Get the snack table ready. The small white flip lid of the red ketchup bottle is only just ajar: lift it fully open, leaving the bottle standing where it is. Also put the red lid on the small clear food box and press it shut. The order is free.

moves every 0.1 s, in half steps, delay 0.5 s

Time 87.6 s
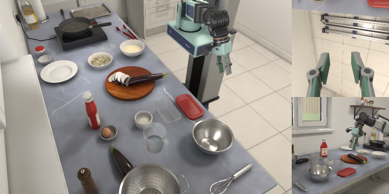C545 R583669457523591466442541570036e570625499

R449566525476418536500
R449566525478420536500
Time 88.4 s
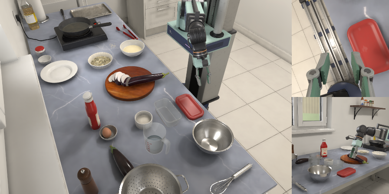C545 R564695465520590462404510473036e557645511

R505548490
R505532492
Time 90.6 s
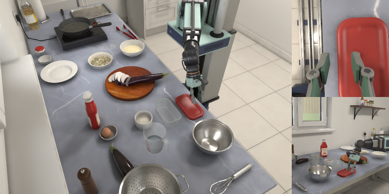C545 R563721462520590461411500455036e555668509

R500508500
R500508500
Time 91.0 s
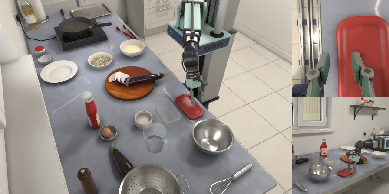C545 R563722462520590461411500455036e555669509

R500500500
hold
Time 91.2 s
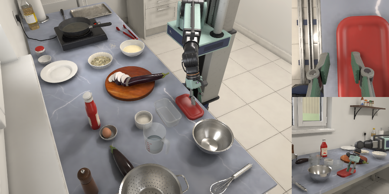C545 R563723462520590461411500455036e555670509

hold
hold
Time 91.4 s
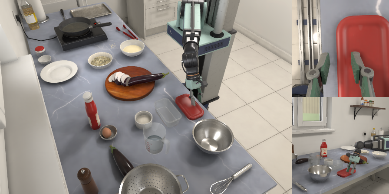C545 R563724462520590461411500455036e555670509

hold
hold
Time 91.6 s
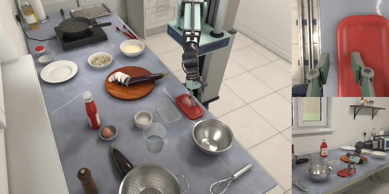C545 R563724462520590461411500454036e555670509

hold
R500498500500502500464
hold
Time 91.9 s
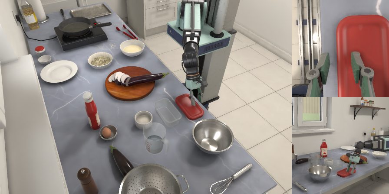C545 R563724462520590461411500455036e555670509

hold
hold
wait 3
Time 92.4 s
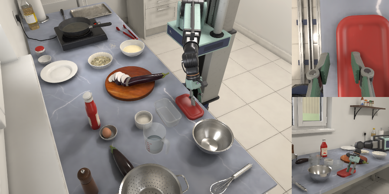C545 R563724462520590461411500455028e555670509

hold
R500484500
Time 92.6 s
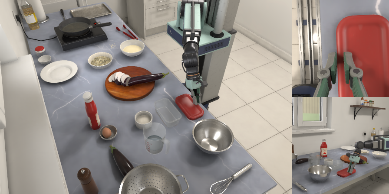C545 R563723462519590461411500455011e555670509

R500466500
R500442500
R498428500
R487418493500498498500
R471418485500498496500
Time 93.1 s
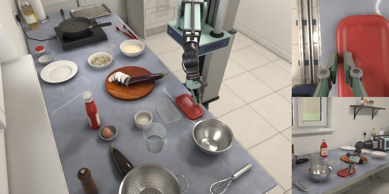C545 R563723462519590461411500455011e555669509

R446436473501500492500
R425462463501500488500
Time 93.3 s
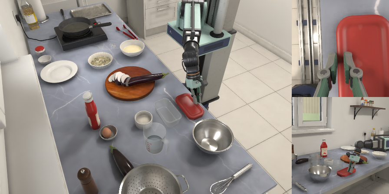C545 R563719462519590461411500455011e555666509

R410484455501500486500
R406496453501500486500
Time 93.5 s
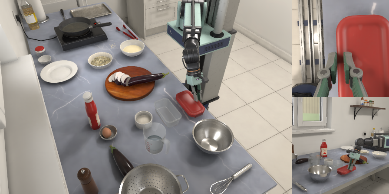C545 R563713462519590461410500455011e555660509

R406500453503500486500
R410500455503500486500
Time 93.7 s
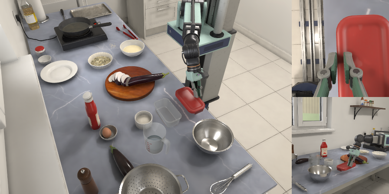C545 R559705460521590462411502455011e551655507

R419500460501500488500
R437500468501500492500
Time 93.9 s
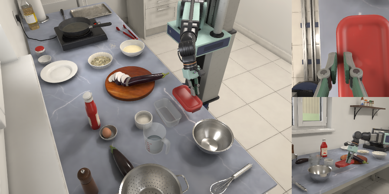C545 R553703458524589462411505455011e543654503

R456500478501500494500
R471500485
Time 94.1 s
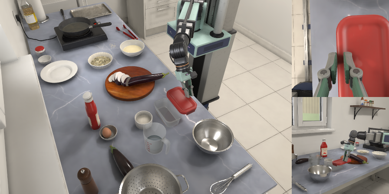C545 R545703454528588462411509455011e534654498

R485500492
hold
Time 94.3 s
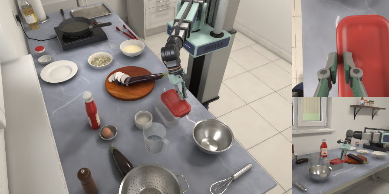C545 R537703450532587463412514455011e525654493

hold
hold
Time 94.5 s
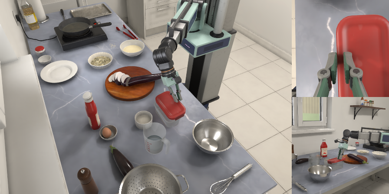C545 R531703447534587463412516455011e520655490

R498502500
R498506500
